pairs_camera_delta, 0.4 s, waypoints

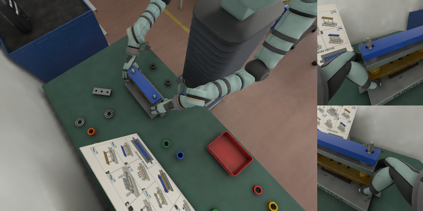R -117 -132 803, 32 75 58, -79 55 -27, 47, tips 13 9 105, 20 69 106, 6 68 106. L -9 -2 747, -36 -8 93, 79 -55 27, 47, tips 13 -9 105, 20 -70 105, 5 -68 105. Base. Camera 1560, -5 -36 -93

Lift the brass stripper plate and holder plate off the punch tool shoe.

R: position x=+0 y=+0 z=+1 grip=-9 thumb thumb_x=+0 thumb_y=+4 thumb_z=-1 index index_x=-1 index_y=+0 index_z=+0 middle middle_x=+0 middle_y=-7 middle_z=+0 | L: position x=+0 y=+0 z=+0 grip=-5 thumb thumb_x=+0 thumb_y=-4 thumb_z=+0 index index_x=+0 index_y=+1 index_z=+0 middle middle_x=+0 middle_y=+3 middle_z=+0 | base forward=+0 left=+0 turn_left=+0.0
